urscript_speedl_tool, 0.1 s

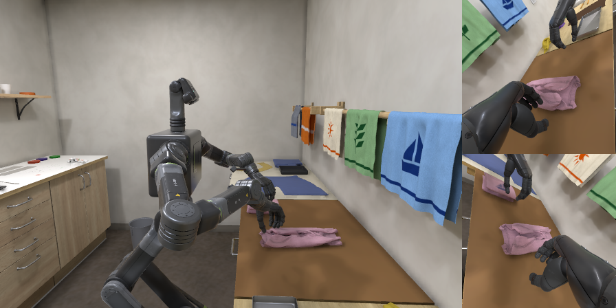R 135 456 984, 10 99 10, 70 -14 70, 33, tips 15 23 124, 21 71 125, 4 70 125, -13 71 121, -28 73 110. L 148 452 1258, 12 98 -13, -65 18 74, 33, tips 15 -23 124, 21 -70 125, 4 -71 126, -13 -71 122, -27 -73 109. Base. Camera 1390, 0 18 98, 100 1 0

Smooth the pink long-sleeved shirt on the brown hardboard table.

speedl(in_tool([0.022, 0.017, 0.011, 0.00, 0.00, 0.00]), a=5) # right
rq_move(169) # right
set_thumb([0.000, 0.000, 0.000]) # right
set_index([0.000, 0.000, 0.000]) # right
set_middle([0.000, 0.000, 0.000]) # right
set_ring([0.000, 0.000, 0.000]) # right
set_little([0.000, 0.000, 0.000]) # right
speedl(in_tool([0.011, -0.008, 0.015, 0.00, -0.01, -0.04]), a=5) # left
rq_move(169) # left
set_thumb([0.000, 0.000, 0.000]) # left
set_index([0.000, 0.000, 0.000]) # left
set_middle([0.000, 0.000, 0.000]) # left
set_ring([0.000, 0.000, 0.000]) # left
set_little([0.000, 0.000, 0.000]) # left
set_base([0.000, 0.000, 0.00])
